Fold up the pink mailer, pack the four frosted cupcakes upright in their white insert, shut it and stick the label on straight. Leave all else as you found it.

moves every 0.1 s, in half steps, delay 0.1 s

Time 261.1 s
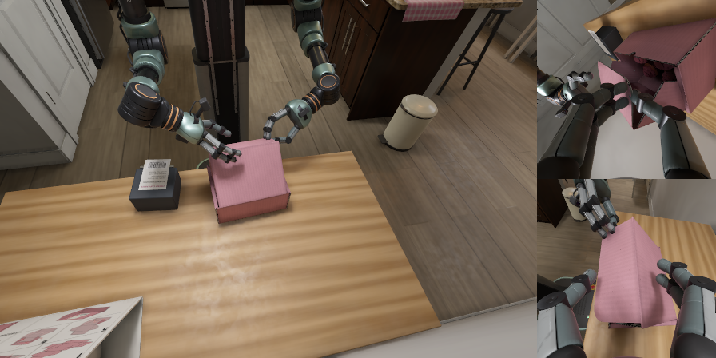C554 R481632373578561513527485405084t500449645i512550647m488550646e417606443 L509640390425536445563565457000t500512646i512494646m488496645e538598497

R506522494
R504520492
R503516491503502501500 Lt500472482m500511496
R502510489
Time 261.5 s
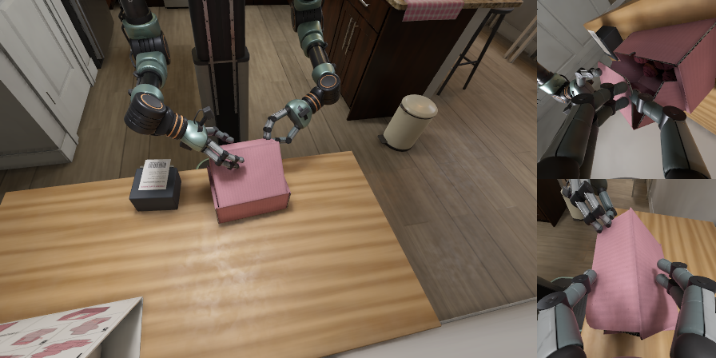C554 R483637372578561513527486405084t500449645i512550647m488550646e419606441 L509640390425536445563565457000t500512646i512494646m488496645e538598498

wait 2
R500500500
hold
Rt500502500 Lt500478488i500514494m500508497
Lt500492497i500505498m500503499
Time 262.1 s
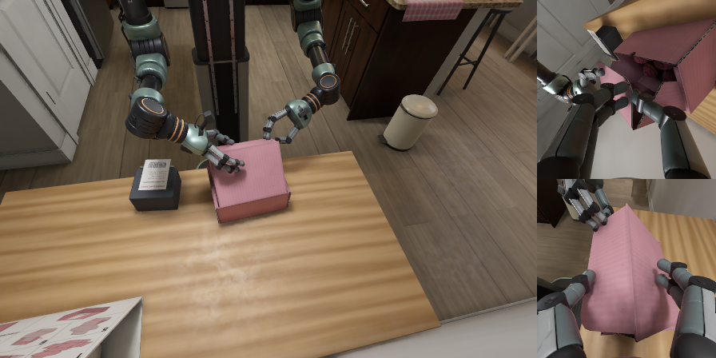C554 R483638370578561513527486405085t500448645i512550647m488550646e419606440 L509640390425536445563565457000t500512646i512494646m488496645e538598497

Rt500502501 Lt500501500i500499500m500499500
Rt500502501 Lt500502500i500498500m500498500
Lt500503499i500496500m500496500
Rt500502500 Lt500503499i500496500m500496500
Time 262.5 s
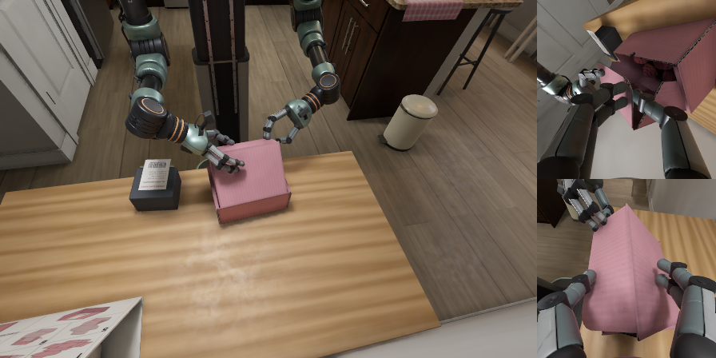C554 R483637370578561513527486405084t500449646i512550647m488550646e419606440 L509640390425537445563565457004t500515646i512493646m488495645e538598498

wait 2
Lt500499500i500497500m500496501
R498500501500500500500 Lt500498500m500495501
L501498502
L507498503i500498501m500497501
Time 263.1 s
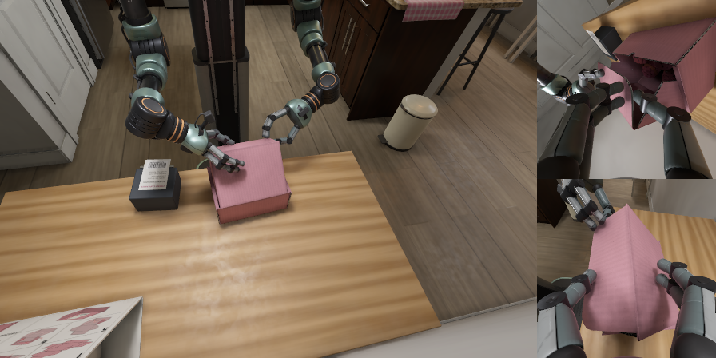C554 R483637371578561513527487405084t500449646i512550647m488550646e419606440 L509640390426537445564564458011t500516645i512487646m488489646e538598498

L515498505
L522498507
L525500510
L527500509
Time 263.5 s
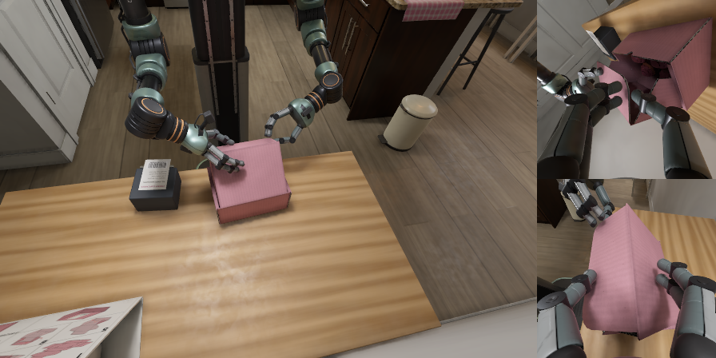C554 R483638371578561513527487405084t500449646i512550647m488550646e419606440 L512640391425537445564564458012t500515645i512486647m488487646e542597499

L532498508
L551488505m500499500
L572480496502500499500
L577482471508500502500
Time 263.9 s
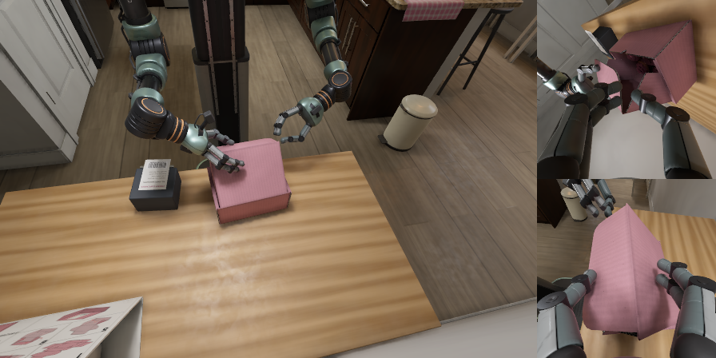C554 R483638371578561513527487405084t500449646i512550647m488550646e419606440 L520639392425537445564564458012t500515645i512486647m488487647e552594500

L564492444519500504500
L547506422539498505500
L535516410559498507500
L528522408568496506500
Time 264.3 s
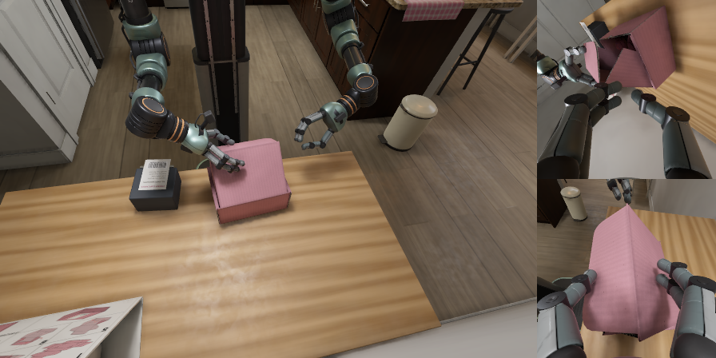C554 R483637371578561513527487405083t500449645i512550647m488550646e419606440 L535638380424546453561574473012t500515645i512486647m488486647e563598479

L526524411570494504500
L524528420566494502500
L522530424559494499500
L509530434539496498500
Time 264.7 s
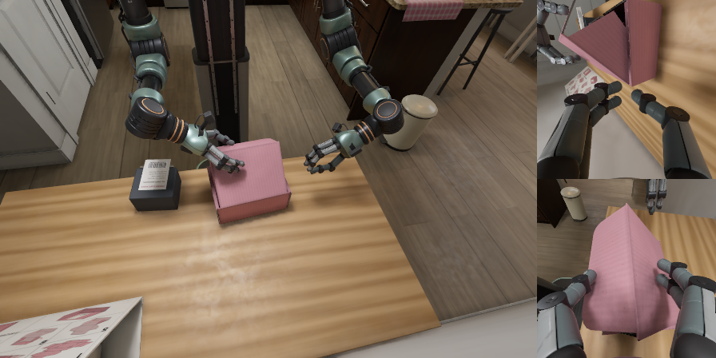C554 R483638370578561513527487405084t500449645i512550647m488550646e419606440 L540644363423559475559580510012t500515645i512486647m488486647e560600453

L493532445518498498500
L475530459505498497500
L460526464
L449522469
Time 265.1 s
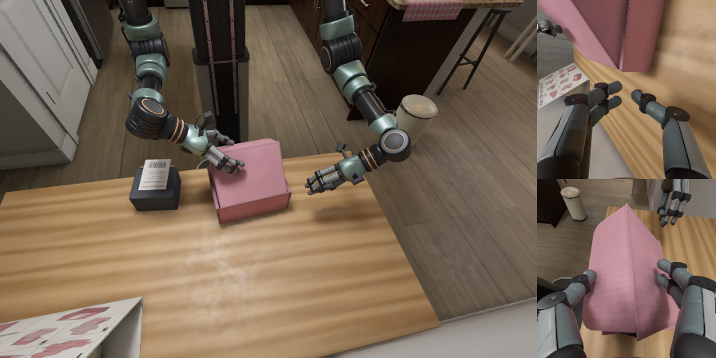C554 R483638370578561513527487405084t500449645i512550647m488550646e419606440 L539651351424563485559577526012t500515645i512486647m488486647e556596432

L444522472
L450520478
L456518484500500500500
L462514489
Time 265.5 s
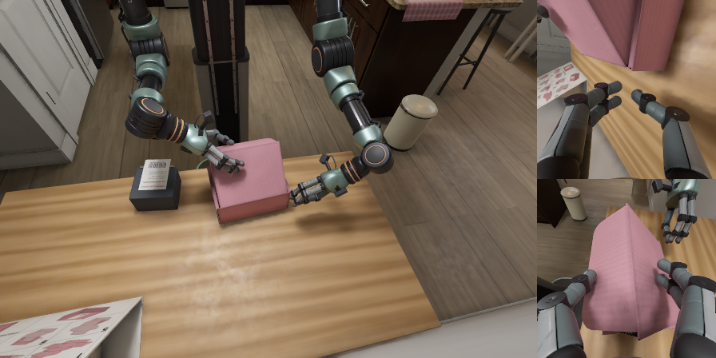C554 R483638370578561513527487405084t500449645i512550647m488550646e419606440 L528657345425564485559576526012t500515645i512486647m488486647e549595426

L464514492
L465514494
L465512494
L466512496
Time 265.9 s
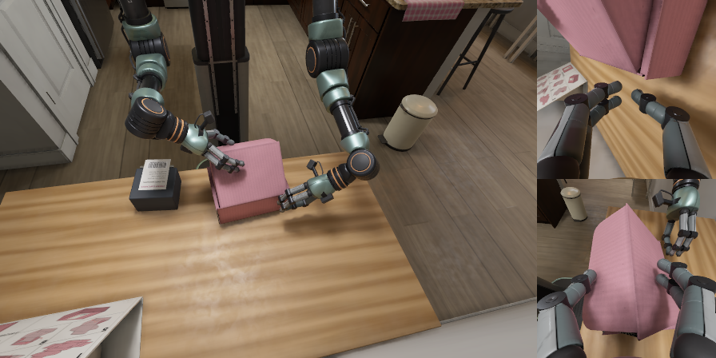C554 R483638371578561513527487405084t500449645i512550647m488550646e419606440 L520660343424563485559577526012t500515645i512486647m488486647e544594423

L466512496
L474508500
L481504503
L484502508
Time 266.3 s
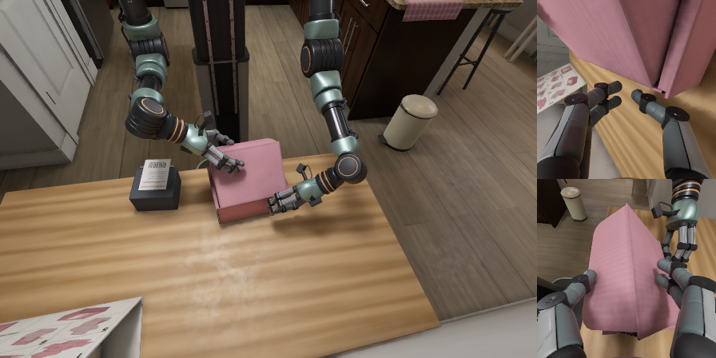C554 R483638370578561513527487405084t500449645i512550647m488550646e419606440 L514663342424564485559576526012t500515645i512486647m488486647e541594422

L485502510
L491502508
hold
hold
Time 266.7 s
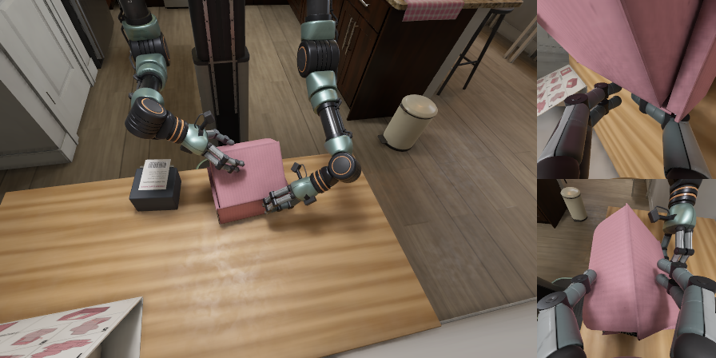C554 R483638371578561513527487405084t500449645i512550647m488550646e419606440 L511664343424564485559576526012t500515645i512486647m488486647e539595424

R503502493494498499500
R507506488488496496500
R507510488480496494500 L498498501
R503510491473498491500
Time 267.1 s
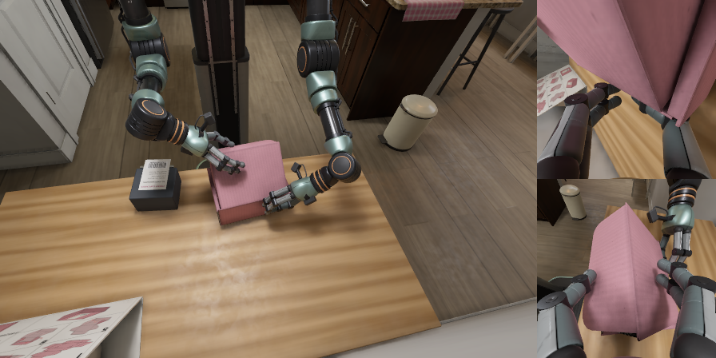C554 R484639369579560511528481406084t500449645i512550647m488550646e419606440 L511664343424564485559576526012t500515645i512486647m488486647e539595423

R503510493470500491500
R502510496470500491500
R502510496470500491500
R501510497470502491500
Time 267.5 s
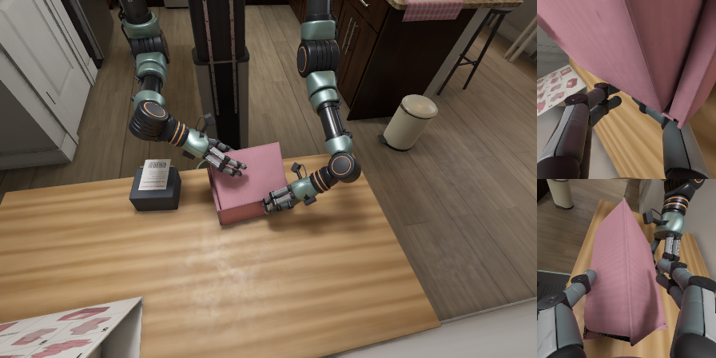C554 R484641367583556500527460413084t500449645i512550647m488550646e418605445 L511664343424564485559576526012t500515645i512486647m488486647e539595423

R499506498481502493500
R500502500
hold
Li500500499
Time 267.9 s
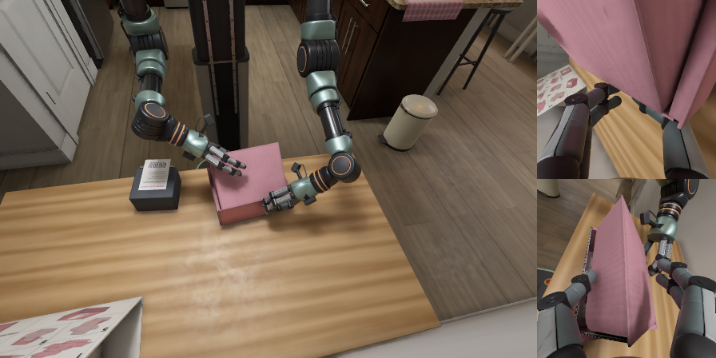C554 R484642366584553493525450417083t500449645i512550647m488550646e417605448 L511664343424564485559576526012t500515645i512486647m488486647e539595423

hold
R500500500500500500500
R502504499509500503500
R502508496522500507500
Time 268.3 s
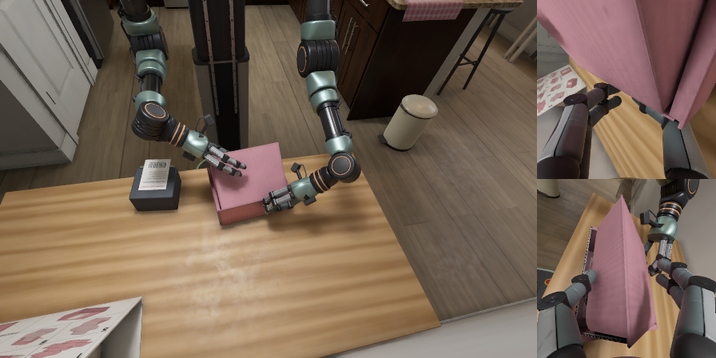C554 R484642366584553494525451417083t500449645i512550647m488550646e417605447 L511664343424564485559576526012t500515645i512486646m488486647e539595423

R503508493528500510500 Li500500501
R503510493530500509500
R501510494527500509500
R502510496523500509500
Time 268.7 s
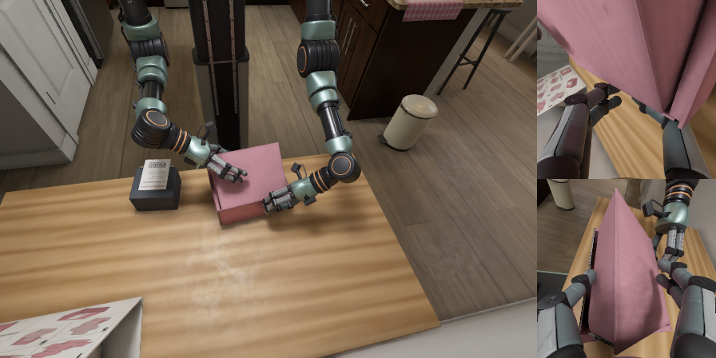C554 R485644365581559506527471408083t500449645i512550647m488550646e419606440 L511664343424564485559576526012t500515645i512486647m488486647e539595423

R501506497516500506500
R500504500509500503500t500501500
R499504503500500500500
R499506506493500497500
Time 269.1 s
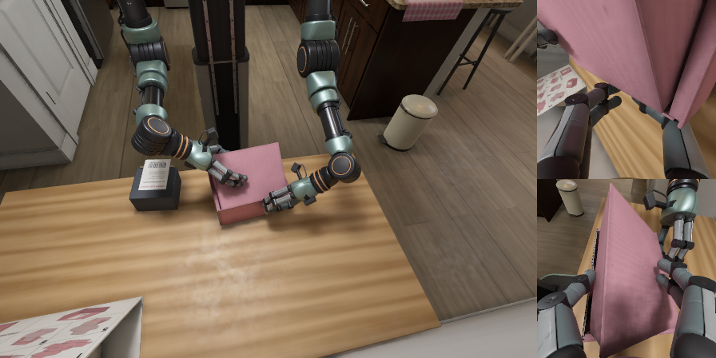C554 R485646364578561512528482406084t500449645i512550647m488550646e420606435 L511664343424564485559576526012t500515645i512486647m488486647e539595423

R497508507491500497500
R497510507488500496500
R498512508486500497500
R498512508486500497500
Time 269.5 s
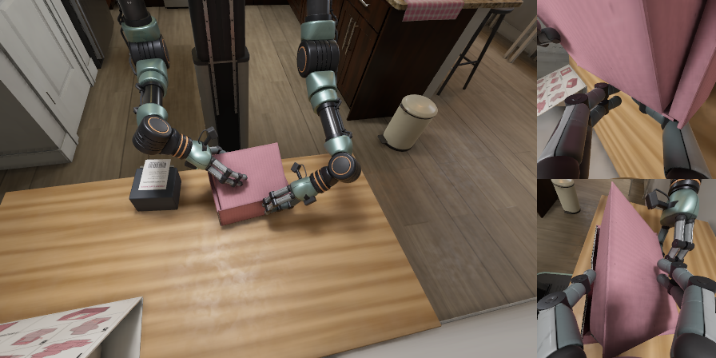C554 R485648365580560508528475407085t500449645i512550647m488551646e419606437 L511664343424564485559576526012t500515645i512486647m488486647e539595423

R497510507488500496500m500498501 Li500499500
R497508507490500495500
R499508506493500497500t500502501
R498506504494500499500
